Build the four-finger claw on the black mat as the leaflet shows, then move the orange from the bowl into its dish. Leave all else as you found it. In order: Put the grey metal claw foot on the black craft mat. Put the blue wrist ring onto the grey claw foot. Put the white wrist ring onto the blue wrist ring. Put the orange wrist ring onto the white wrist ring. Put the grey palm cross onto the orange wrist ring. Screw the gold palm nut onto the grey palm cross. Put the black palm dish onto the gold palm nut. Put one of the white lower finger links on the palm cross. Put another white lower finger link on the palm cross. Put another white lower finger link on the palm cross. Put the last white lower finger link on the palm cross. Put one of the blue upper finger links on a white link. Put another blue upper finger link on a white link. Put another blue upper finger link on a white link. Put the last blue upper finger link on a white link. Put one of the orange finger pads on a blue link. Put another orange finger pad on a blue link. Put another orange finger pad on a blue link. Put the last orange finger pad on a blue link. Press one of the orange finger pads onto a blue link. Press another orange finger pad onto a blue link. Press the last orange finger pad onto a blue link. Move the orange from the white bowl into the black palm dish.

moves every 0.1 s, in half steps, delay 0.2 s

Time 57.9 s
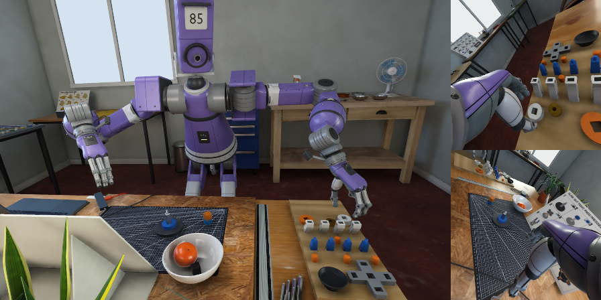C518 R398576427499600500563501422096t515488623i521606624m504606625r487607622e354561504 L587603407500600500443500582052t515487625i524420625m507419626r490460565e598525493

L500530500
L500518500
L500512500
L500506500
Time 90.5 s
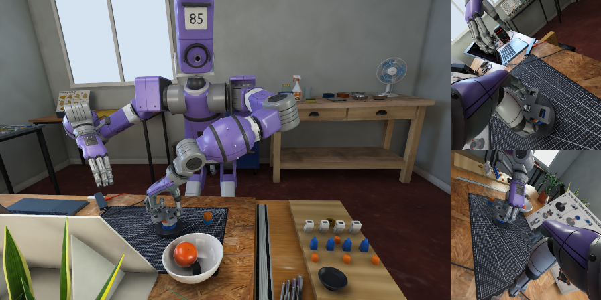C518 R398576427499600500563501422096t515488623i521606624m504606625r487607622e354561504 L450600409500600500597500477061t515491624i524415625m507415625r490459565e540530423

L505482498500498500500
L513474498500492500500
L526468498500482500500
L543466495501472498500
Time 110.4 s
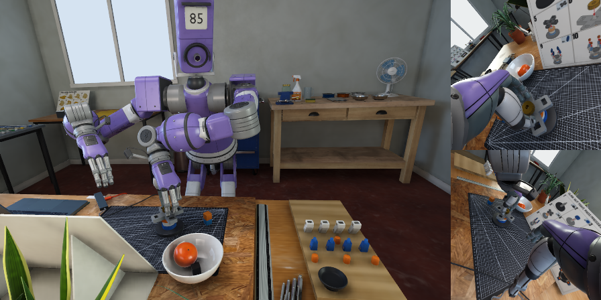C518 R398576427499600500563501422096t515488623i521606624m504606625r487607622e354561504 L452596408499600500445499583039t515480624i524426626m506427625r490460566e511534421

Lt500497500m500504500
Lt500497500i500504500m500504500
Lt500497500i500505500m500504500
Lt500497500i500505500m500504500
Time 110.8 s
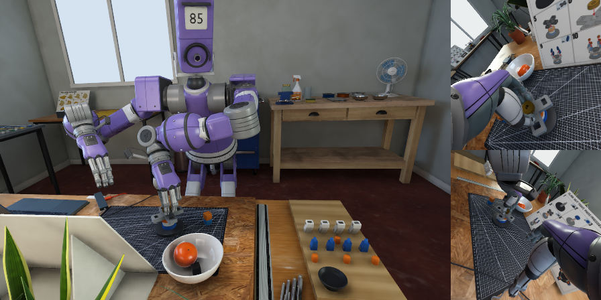C518 R398576427499600500563501422096t515488623i521606624m504606625r487607622e354561504 L452596408499600500445499583028t515476624i524433625m506432625r490460566e511534421

Lt500497500i500505500m500505500
Lt500501500i500505500
Li500501500m500505500
Lt500496499i499502499m500501499
Lt501491499i499503499m500501499r500500498
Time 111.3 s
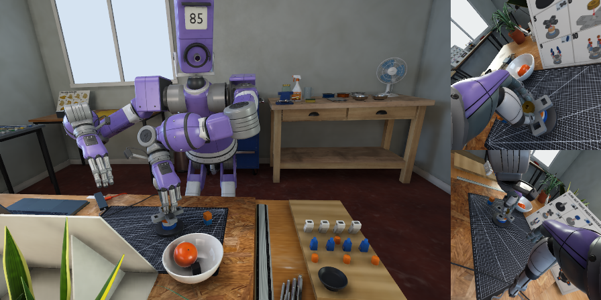C518 R399576427499600500563501422096t515488623i521606624m504606625r487607622e354561504 L452596408499600500445499583022t515476624i524438626m506438626r490460566e511534421

Lt501489498i499505498m500503498r500500497
Lt500493499
L500500500500504500500t500493498i499506498m500505498r500500497
L500500500500524500500r500500497e515484497
L500500500500550500500t500492499
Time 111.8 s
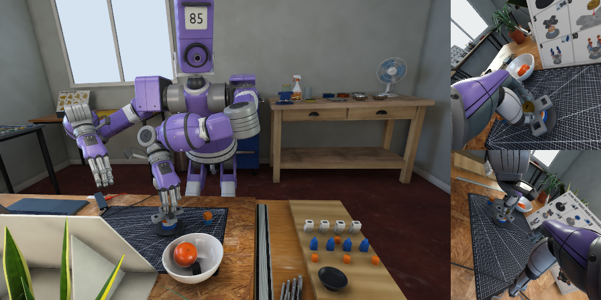C518 R398576427499600500563501422096t515488623i521606624m504606625r487607622e354561504 L452596408499600500446499584021t515474624i524438625m506438625r490460562e511534421

L500500500500574500500r500500497
L498500499500590500500t500491499e570470500
L500500500500596500500t501489497i499507498r500499497
L500500500499600502500m500505498e585474510
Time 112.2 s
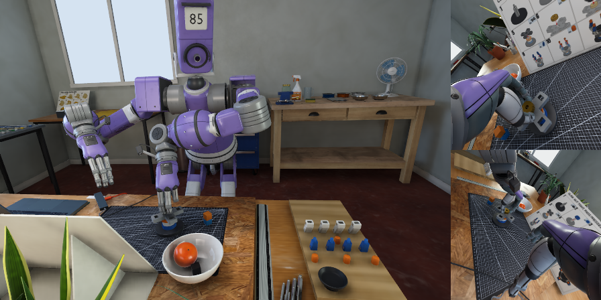C518 R399576427499600500563500422096t515488623i521606624m504606625r487607622e354561504 L452596408500600501494499600021t515474625i524438625m506438625r490459559e522528421

L500500500499598502500
L499500502502596501500r500499499e564476515
L501500503502598501500
L501502503502592501500e518442509
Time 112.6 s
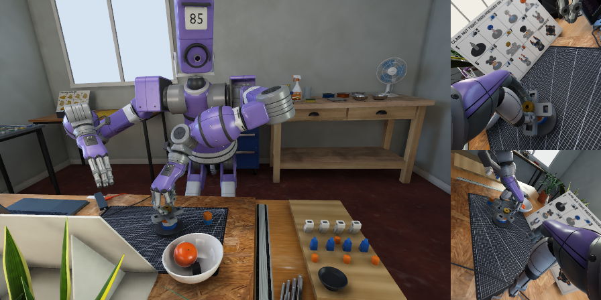C518 R399576427499600500563500422096t515488623i521606624m504606625r487607622e354561504 L451596408501600501564499577020t515473624i524438625m507438625r490458557e539522423

L502500501502574501500
L500500500502556501500
L501500498500546500500e496494500
L501500498499546502500e513538498
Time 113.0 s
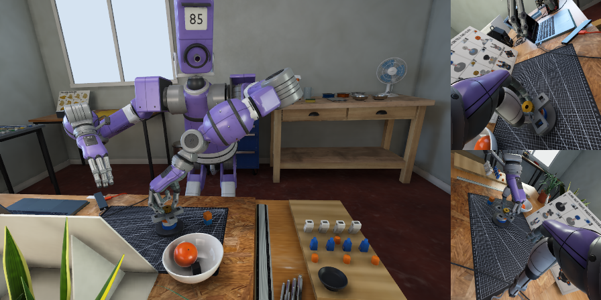C518 R398576427499600500563500422096t515488623i521606624m504606625r487607622e354561504 L451596409501600501596499529020t515473624i524438625m507437625r490458556e539512424

L501500498500554500500e526586498
L501500498500566500500e514608498
L503500499500574500500
L503502499500584500500
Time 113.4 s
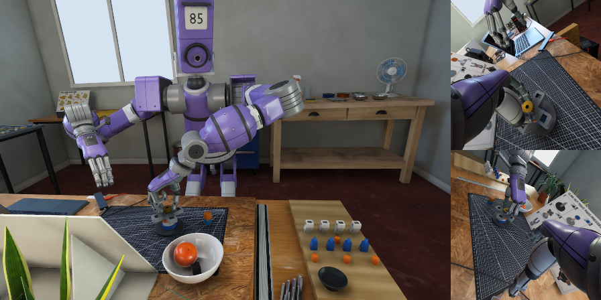C518 R399576427499600500563501422096t515488623i521606624m504606625r487607622e354561504 L451596409501600500599499488020t516473624i524438625m507438625r490458556e542527424

L501502498500596500500
L499500497500600500500
L499502497498600499500e403504488
L501502498498598499500
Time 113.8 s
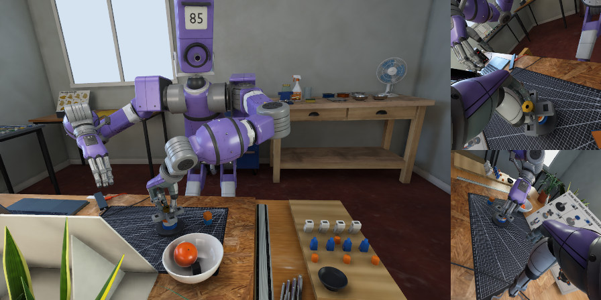C518 R398576427499600500563501422096t515488623i521606624m504606625r487607622e354561504 L452596409500600501569501428020t516473624i524438625m507438625r490458556e529537422

L500500496496598498500
L500502496496596498500e398490505
L500502496497598496500
L500500496496598498500
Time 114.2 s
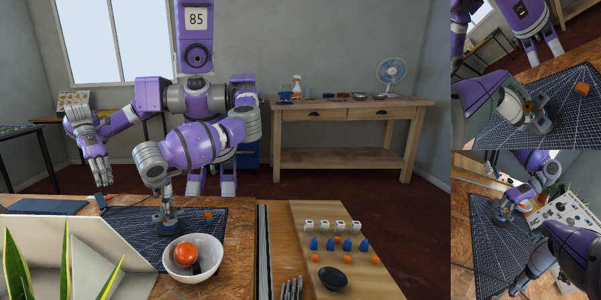C518 R399576427499600500563501422096t515488623i521606624m504606625r487607622e354561504 L452596409499600501502501400020t516473624i524437625m507438625r490458556e508536422

L498500495496594498500e435484516
L499500493495582497500t499490498r500499499
L499500493495564497500e473500508
L498500495496538498500
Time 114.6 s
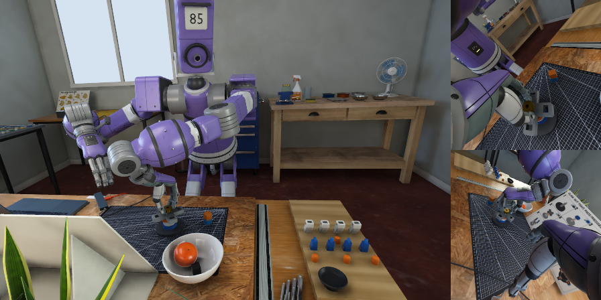C518 R399576427499600500563501422096t515488623i521606624m504606625r487607622e354561504 L452596409499600501438501421020t516472624i524437625m507437625r490457556e495534425

hold
hold
Lt500493499i499506499m499505499
Lt500498500i500502500m500502500
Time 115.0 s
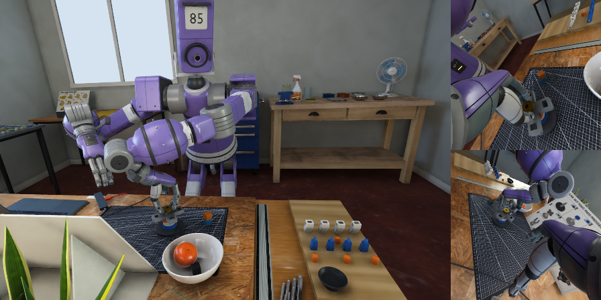C518 R399576427499600500563501422096t515488623i521606624m504606625r487607622e354561504 L452596409500600501426501433020t515472624i524437626m506437625r490457555e493535426

Lt500501500i500499500m500499500
hold
Lt500502499i500498499m500498499
Lt500503500
Lt500506500i500493499m500494499r500501502
Lt500506501i499490500m500491500r500501505
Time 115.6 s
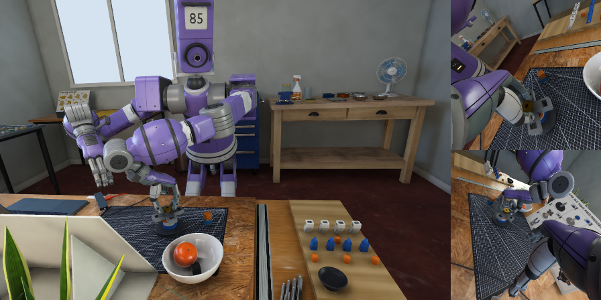C518 R398576427499600500563501422096t515488623i521606624m504606625r487607622e354561504 L451596408500600500426500433026t515475624i525434625m506434625r490457555e493534426

Lt500504500i499493500m500491500r500501505
Lm500496500r500501505
Lm500501500r500501505
Lm500502500r500501505
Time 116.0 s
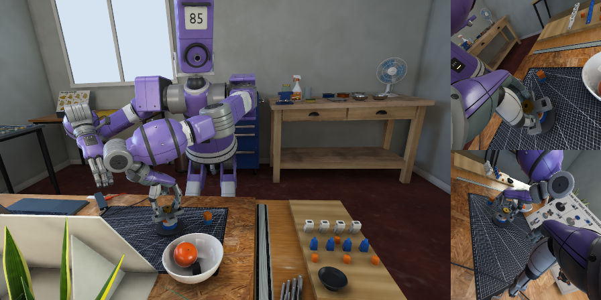C518 R398576427499600500563501422096t515488623i521606624m504606625r487607622e354561504 L451596408500600500426500433039t515480624i524426625m506425625r490458560e493534426

L500500500500496500500
L500500500500476500500r500501502
L500502500498450499500
L501502498498426499500
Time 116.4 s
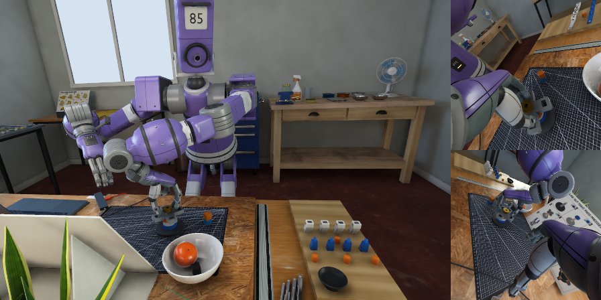C518 R398576427499600500563501422096t515488623i521606624m504606625r487607622e354561504 L451596408500600500432500427039t515480624i524426625m506426625r490459566e494535426

L501500498500410500500e551510488
L503500499500404500500
L500500500499404502500
L500500500501400503500e598510490
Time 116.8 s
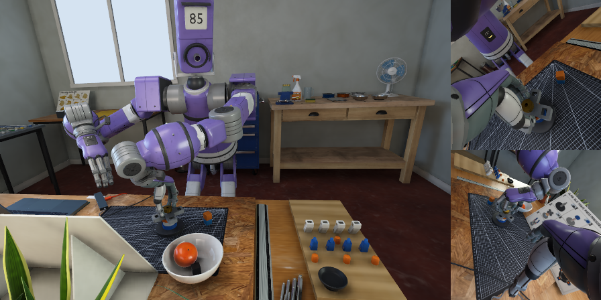C518 R398576427499600500563500422096t515488623i521606624m504606625r487607622e354561504 L452596408501600499488499401039t515480624i524426625m506426625r490460566e503538423

L500498500502402501500
L502500501500400500500
L502500501499402502500e602502508
L501498498501402503500
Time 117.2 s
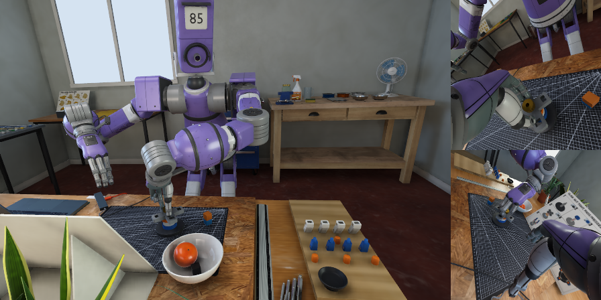C518 R398576427500600500563500422096t515488623i521606624m504606625r487607622e354561504 L452596408502600500559498419039t515480624i524426625m506426625r490460566e524540422

L500500500501404503500e582484516
L499500502499408502500
L499498502499418502500
L501498503499422502500
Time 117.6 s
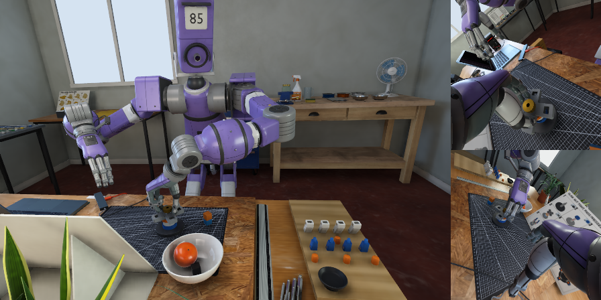C518 R398576427499600500563500422096t515488623i521606624m504606625r487607622e354561504 L452596408502600501598498478039t515480624i524426625m506426625r490460566e542536424

L501500503499424502500e525500508
L501500503502424501500
L500500500502420501500e500530504
L498498499499412502500
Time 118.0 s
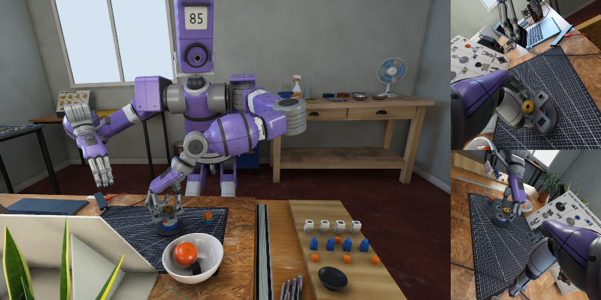C518 R399576427500600500563501422096t515488623i521606624m504606625r487607622e354561504 L452596408501600502596499529039t515480624i524426625m506426625r490460566e547534426

L498500499500408500500
L498502499500404500500e444528486
L500502500498402499500
L500500500498400499500
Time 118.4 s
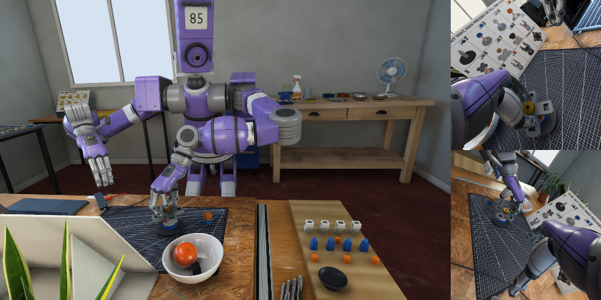C518 R399576427499600500563501422096t515488623i521606624m504606625r487607622e354561504 L452596408498600502550499587039t515480624i524426625m507426625r490460566e541542425

L500500500501400498500e407526492
L499502502502402496500e404496488
L498502504501414498500e416468488
L499500502499430497500e435458491
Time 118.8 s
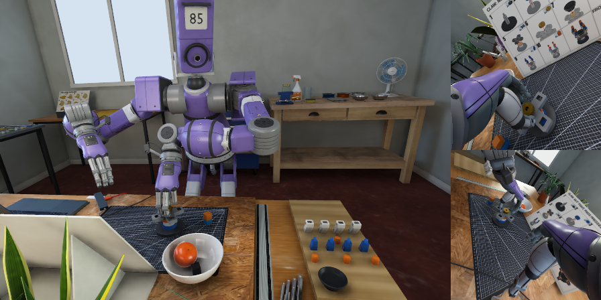C518 R399576427499600500563501422096t515488623i521606624m504606625r487607622e354561504 L452596408497600501486498599039t515480624i524426625m507426625r490460566e527547424

L502498501499456497500e455468495
L500500500501482498500
hold
hold
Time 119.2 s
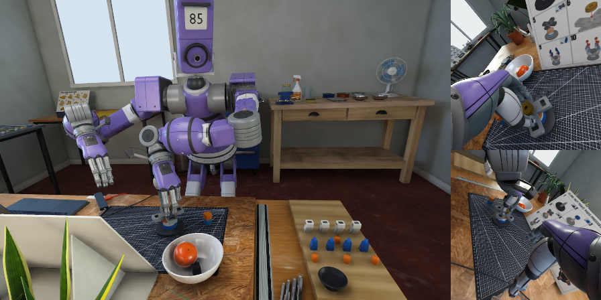C518 R398576427499600500563501422096t515488623i521606624m504606625r487607622e354561504 L451596408497600499445499583039t515480624i524426625m507426625r490460566e513540422

hold
Lt500496500i500504500m500504500
hold
Li500504500m500504500
Lt500497500i500504500m500504500
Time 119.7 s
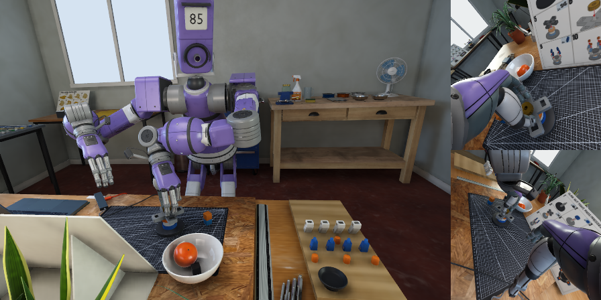C518 R398576427499600500563501422096t515488623i521606624m504606625r487607622e354561504 L451596408498600500445499583033t515477624i524429625m506429625r490460566e513540422

Lt500497500i500504500m500504500
Lt500497500i500504500m500504500
Lt500501500i500504500m500504500
Li500504500m500504500
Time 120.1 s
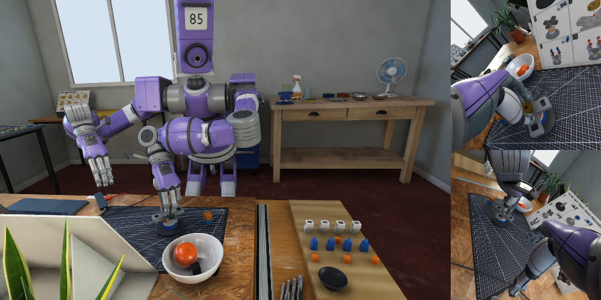C518 R398576427499600500563501422096t515488623i521606624m504606625r487607622e354561504 L451596408498600500445499583026t515475624i524433625m506434625r490460566e513540422

Li500504500m500499500
Li500504500m500499500
Li500504500
Li500505500
Lt500496500i500501500m500502500
Lt501494499i499502499m500503499r500500497
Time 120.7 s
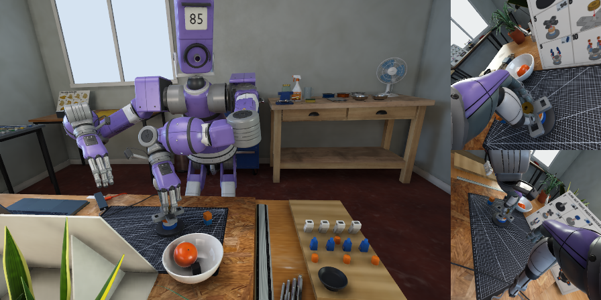C518 R398576427499600500563501422096t515488623i521606624m504606625r487607622e354561504 L451596408498600500445499583024t515476624i524440626m507434625r490460566e513540422

L499500502500518500500i499501499e509472496
L499500502500544500500t500494499i499504499m500504499r500500497e529456492
L500500500500568500500t500494499i499505499r500500497
L499500502500586500500t499493499m500505499r500500497
L498500504500594500500t499491498r500500497
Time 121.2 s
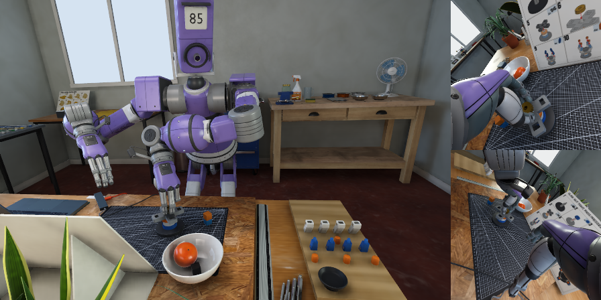C518 R398576427499600500563501422096t515488623i521606624m504606625r487607622e354561504 L451596408498600500465499594021t516474624i524440625m507436625r490460563e519534421

L498500504502596501500t499491498i499505498m499505498r500500497
L501500503502598501500t499490498m499506498e583480514
L501500503500600500500r500499498
L501500503499596502500r500499498e558468514
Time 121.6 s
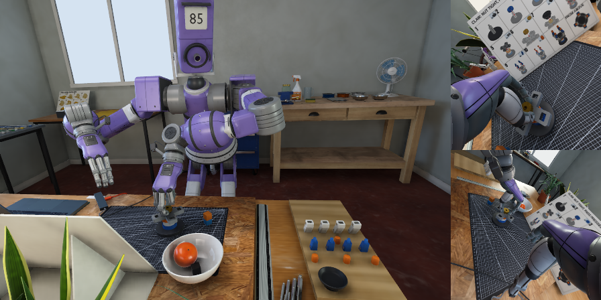C518 R398576427500600500563500422096t515488623i521606624m504606625r487607622e354561504 L451596409499600502534498594019t516473624i523441625m506436625r490460559e536530422

L504500502502590501500t498491498
L504500502502582501500
L503500499502572501500r500499499
L501500498502564501500
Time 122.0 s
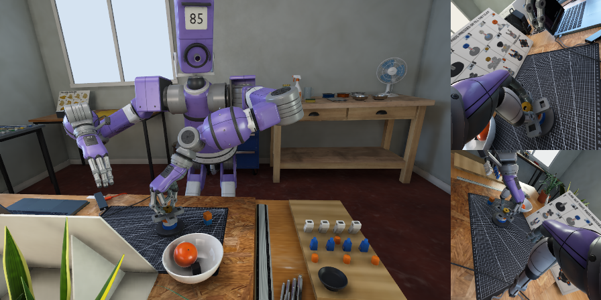C518 R399576427499600500563500422096t515488623i521606624m504606625r487607622e354561504 L451596409501600502583498556018t516472624i523441625m506436625r490459557e543524424

L502500496499562502500e503532499
L502500496499568502500e506578501
L501500498502574501500e491584500
L502500496503582499500
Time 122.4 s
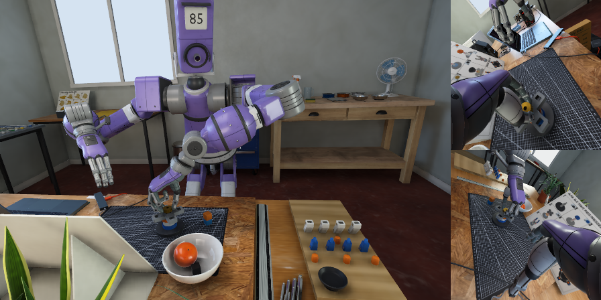C518 R398576427499600500563501422096t515488623i521606624m504606625r487607622e354561504 L451596410501600501600499502018t516472624i523441625m506437625r490458556e543528424

L502500496501592498500
L502500496500598500500t497491497i500504499m500506497r499499500
L502500496502600501500e407510488
L499500497503602499500
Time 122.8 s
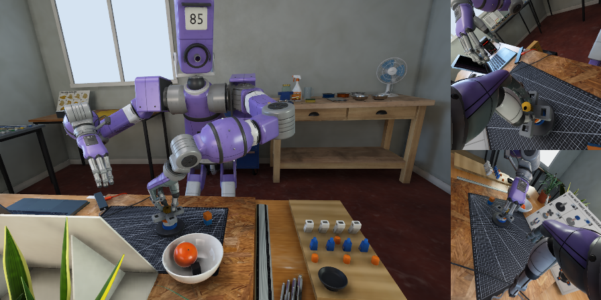C518 R399576427499600500563501422096t515488623i521606624m504606625r487607622e354561504 L452596409502600500581498441018t516472624i523441625m506437625r490458556e532538422

L498500499501600498500e394492496
L498500499500598500500e400484502
L497500496500600500500
L497500496499602497500
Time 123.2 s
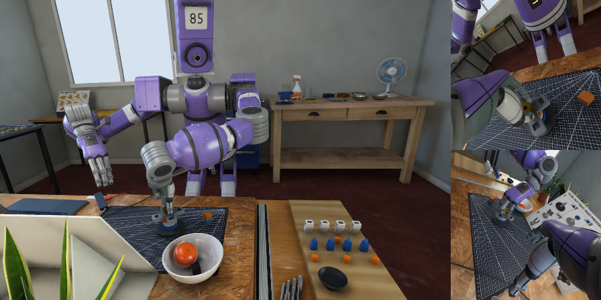C518 R399576427499600500563501422096t515488623i521606624m504606625r487607622e354561504 L453596409502600499519499402018t515473624i524441625m506437625r489457556e511536422

L496498498499600497500
L496498498501590498500
L496500500500574500500
L496498500498548499500
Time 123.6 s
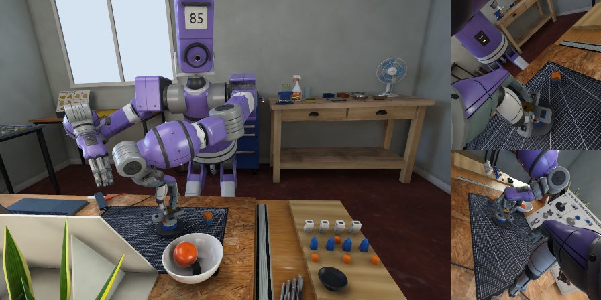C518 R398576427499600500563501422096t515488623i521606624m504606625r487607622e354561504 L453596408501600498455499411018t515472624i524441625m506436625r489457556e499535424

hold
L496500503501504498500t496491498i499503499
hold
hold
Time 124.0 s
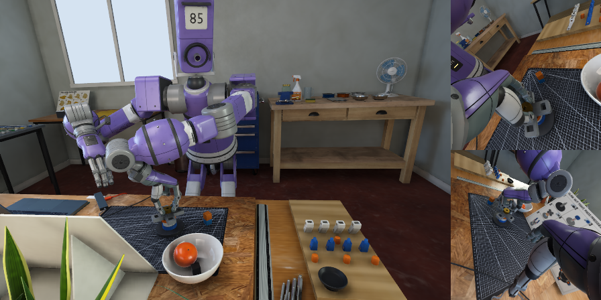C518 R399576427499600500563501422096t515488623i521606624m504606625r487607622e354561504 L453596407501600498426499433018t515472624i524441625m506436625r489457556e494534425

Lt499496499i500501500m500503499
Lt501500500i501500500m500499500
Lt501501500i500499500
Lt500502500i500498500m500498500
Lt500502500i499498500m500498500
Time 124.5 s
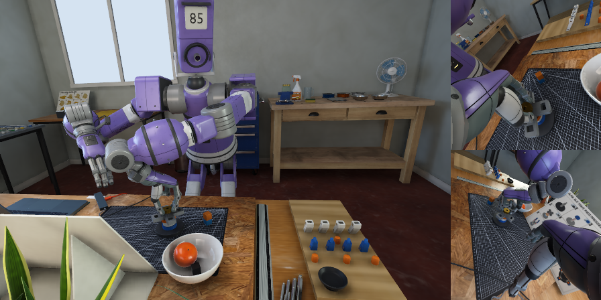C518 R399576427499600500563501422096t515488623i521606624m504606625r487607622e354561504 L453596407501600498426499433020t515473624i524440625m506435625r489457556e494534425

Lt500503500i500497500m500497500
Lt500507500i500487500m500493500r500502504
Lt500505500i500486499r501503506
Li500491500r501503507
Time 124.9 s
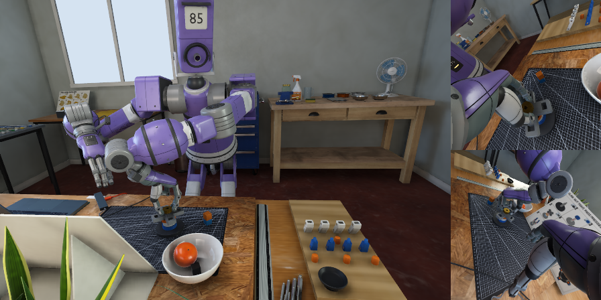C518 R398576427499600500563501422096t515488623i521606624m504606625r487607622e354561504 L452596408501600498426499433026t515476624i524437625m506432625r489457556e494534425

Lm500498500r500501506
Lr500500504
Li500501500
L500500500500484500500
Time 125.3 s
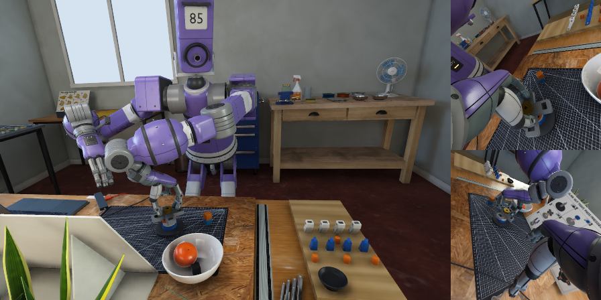C518 R398576427499600500563501422096t515488623i521606624m504606625r487607622e354561504 L452596408501600498426499433039t515480624i524425625m506426625r490460564e494534425

L500500500500460500500e513500498
L500500500500436500500
L500498500500416500500
L502500501501404503500e562512485
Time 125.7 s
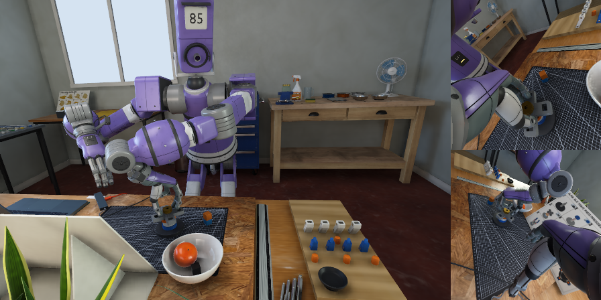C518 R398576427499600500563501422096t515488623i521606624m504606625r487607622e354561504 L452596408501600498441499419039t515480624i524426625m506426625r490460566e496535425

L502500501501400503500
L500500500502402501500
L500500500502402501500e598508495
L500498500499400502500
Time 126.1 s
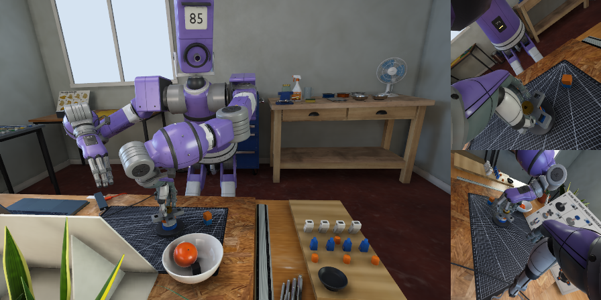C518 R399576427499600500563500422096t515488623i521606624m504606625r487607622e354561504 L452596408502600499508499400039t515480624i524426625m506426625r490460566e512538422

L501498503499402502500
L501498503501402503500e599494513
L500500500499400502500
L500500500499406502500
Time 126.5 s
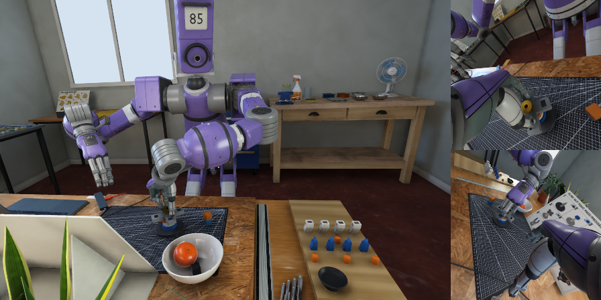C518 R399576427500600500563500422096t515488623i521606624m504606625r487607622e354561504 L452596408502600500574498432039t515480624i524426625m506426625r490460566e533538423

L498498504498420504500e554466513
L498498504498428504500
L501500503499428502500e526474507
L501500503502432501500e519512507
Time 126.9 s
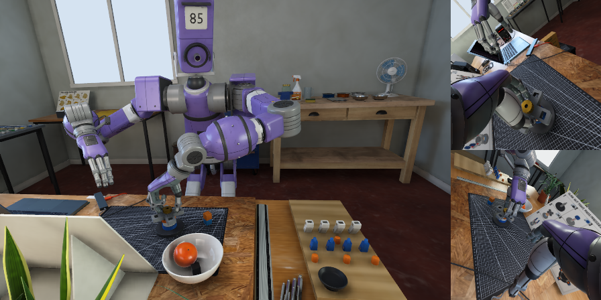C518 R399576427499600500563500422096t515488623i521606624m504606625r487607622e354561504 L452596408501600500600499493039t515480624i524426625m506426625r490460566e545531425

L499500502502430501500
L499500502500420500500
L499498502497412501500
L498498499497408501500
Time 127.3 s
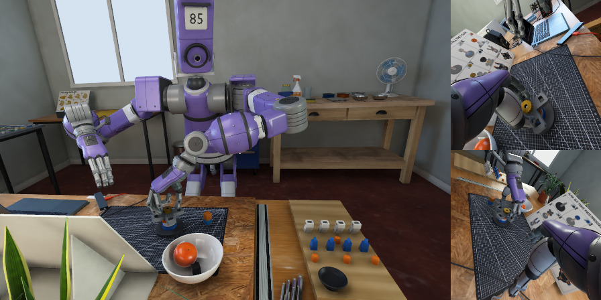C518 R399576427499600500563501422096t515488623i521606624m504606625r487607622e354561504 L452596409501600502589499546039t515480624i524426625m506426625r490460566e547534426

L498500499498404499500
L497500501499402497500e418530484
L497500501499402497500
L499500502499402497500e405522491
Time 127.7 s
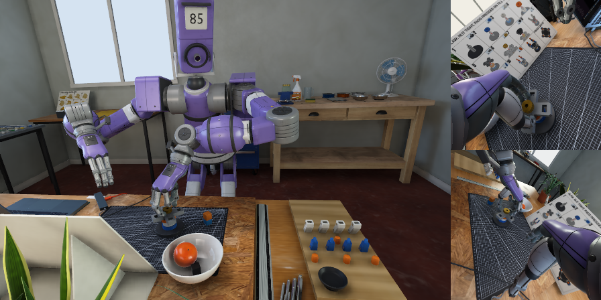C518 R399576427499600500563501422096t515488623i521606624m504606625r487607622e354561504 L452596409499600501537500593039t515480624i524426625m506426625r490460566e535542424

L500502504501402498500e405494491
L499500502499418497500e417464490
L499498502500436496500e436456494
L499498502502462496500
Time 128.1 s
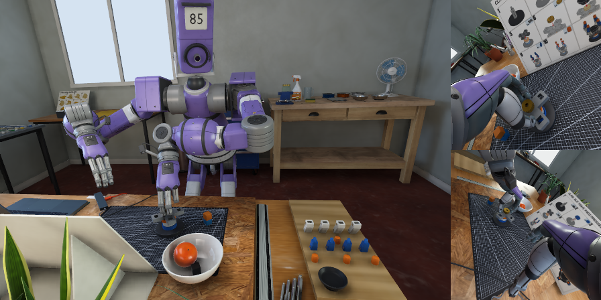C518 R398576427499600500563501422096t515488623i521606624m504606625r487607622e354561504 L452596409498600500466499594039t515480624i524426625m506426625r490460566e516541422

Le487490500
hold
L500500500500500500500
hold
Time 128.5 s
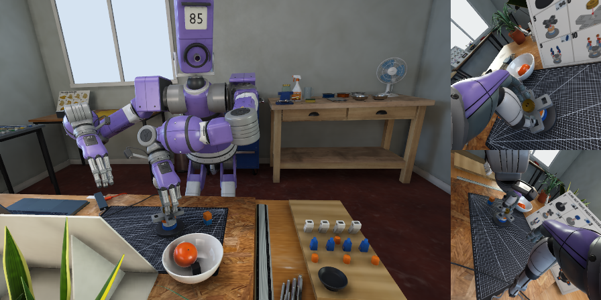C518 R398576427499600500563501422096t515488623i521606624m504606625r487607622e354561504 L452595409500600500445500584039t515480624i524426625m506426625r490460566e511538422

Lt500498500i500502500m500502500
Lt500495500i500505500m500505500
hold
Lt500496500i500505500m500505500
Lt500497500i500505500m500505500
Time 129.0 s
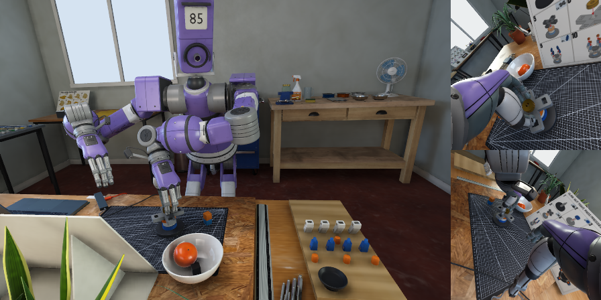C518 R398576427499600500563501422096t515488623i521606624m504606625r487607622e354561504 L452595409500600500445500584031t515477624i524430625m506430625r490460566e511538422

Lt500497500i499500500m500505500
Lt500497500m500499500
Lt500497501
Lt500497501
